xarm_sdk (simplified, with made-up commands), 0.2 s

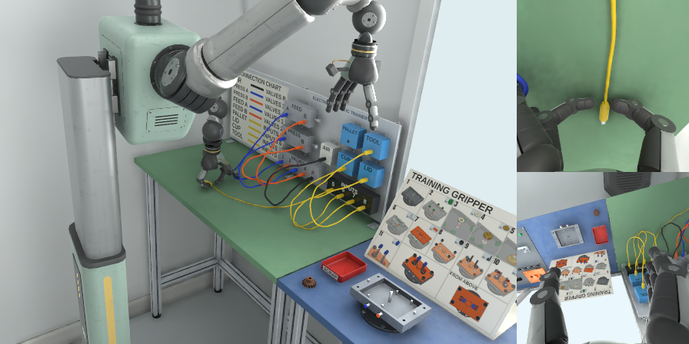R 479 -312 1337, 0 0 -100, 0 100 0, 126, tips 0 -75 145, 23 74 147, 0 74 147, -23 74 147. L 376 308 864, 5 8 -100, -98 -21 -7, 20, tips 0 20 129, 23 -107 125, 0 -18 130, -23 -101 131. Base. Camera -312 -1207 1707, 46 78 -42, 88 -48 6
right.set_servo_cartesian([478.6, -311.6, 1336.5, -180.0, -0.1, 180.0])
right.set_gripper_position(850)
right.move_thumb(0.0, -75.3, 145.1)
right.move_index(23.0, 73.7, 146.7)
right.move_middle(0.0, 73.7, 146.7)
right.move_ring(-23.0, 73.7, 146.7)
left.set_servo_cartesian([376.1, 307.6, 864.1, -176.0, 4.0, -77.7])
left.set_gripper_position(135)
left.move_thumb(0.0, 19.9, 129.0)
left.move_index(23.0, -106.5, 125.0)
left.move_middle(0.0, -17.9, 130.2)
left.move_ring(-23.0, -100.5, 131.1)
base.move(0.0, 0.0, 0.0)

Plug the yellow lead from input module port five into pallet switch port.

right.set_servo_cartesian([478.6, -311.7, 1336.8, -180.0, -0.1, 180.0])
right.move_index(23.0, 73.6, 146.8)
right.move_middle(0.0, 73.6, 146.8)
left.set_servo_cartesian([374.2, 308.4, 856.5, -176.4, 4.0, -77.7])
left.set_gripper_position(134)
left.move_thumb(0.0, 19.7, 128.9)
left.move_index(23.0, -99.5, 131.0)
left.move_middle(0.0, -18.6, 130.3)
left.move_ring(-23.0, -103.6, 128.0)
base.move(0.1, 0.0, 0.0)
